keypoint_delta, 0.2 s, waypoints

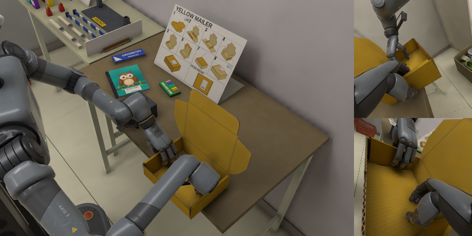R 72 995 637, 3 100 0, 6 0 100, 28, tips 15 23 123, 25 66 123, 6 70 124, -15 71 121. L -60 987 746, 9 99 -7, -74 11 67, 13, tips 14 -41 122, 26 -69 124, 6 -72 123, -15 -73 120. Base. Camera 1833, 0 72 69, 100 0 0

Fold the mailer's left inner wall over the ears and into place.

R500516498498500504497500496t502503500i500504501m500500500r500500500 L502502498508499490489502508t506473487i499513497m500505499r500503499 B500500500
